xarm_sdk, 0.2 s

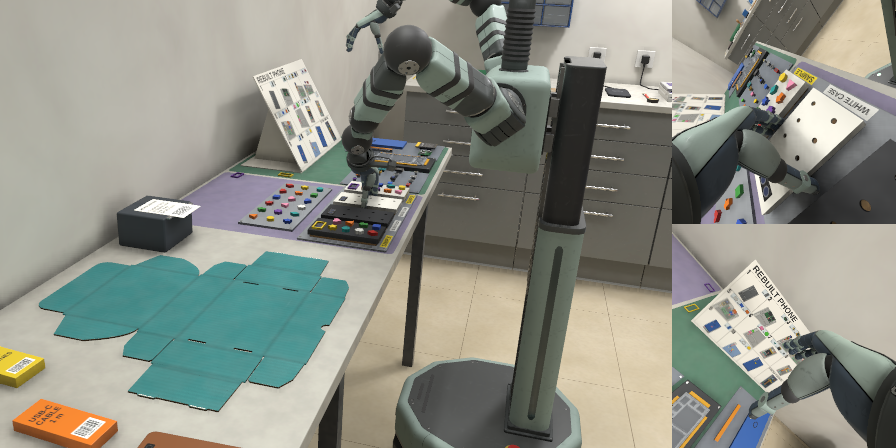R 487 -281 329, 0 0 -100, 100 0 0, 81, tips 13 -10 103, 18 89 104, 3 90 105, -11 90 102. L 356 155 19, 0 0 -100, 1 100 0, 81, tips 13 10 103, 18 -89 104, 4 -89 105, -11 -90 102. Base. Camera 23 1685 557, 24 -90 -36, -96 -27 4
right.set_servo_cartesian([486.8, -280.6, 329.3, -179.9, 0.0, 90.0])
right.set_gripper_position(850)
right.move_thumb(12.5, -10.3, 103.3)
right.move_index(17.8, 89.0, 104.3)
right.move_middle(3.3, 89.6, 105.3)
right.move_ring(-10.6, 89.9, 102.2)
left.set_servo_cartesian([356.2, 154.7, 18.6, -179.8, 0.1, 179.5])
left.set_gripper_position(850)
left.move_thumb(12.8, 10.4, 102.9)
left.move_index(18.0, -89.2, 104.1)
left.move_middle(3.6, -89.1, 105.3)
left.move_ring(-10.5, -90.1, 102.4)
base.move(0.0, 0.0, 0.0)

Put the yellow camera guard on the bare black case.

right.set_servo_cartesian([486.7, -280.5, 329.4, -179.9, 0.0, 90.0])
left.set_servo_cartesian([356.3, 154.6, 27.1, -179.8, 0.1, 179.5])
left.move_thumb(12.8, 10.5, 102.9)
left.move_middle(3.6, -88.9, 105.3)
left.move_ring(-10.5, -90.2, 102.4)
base.move(0.0, 0.1, 0.0)
